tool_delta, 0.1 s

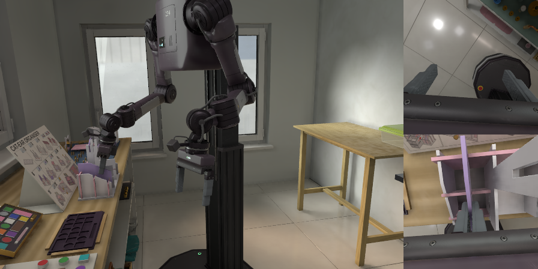R -429 408 1158, -25 97 -4, -17 0 98, 4. L -38 349 770, -13 99 -11, -65 0 76, 110. Base. Camera 1251, -1 22 97, 100 3 0

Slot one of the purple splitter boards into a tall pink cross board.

R499499504500500500496 L500500500 B500500500
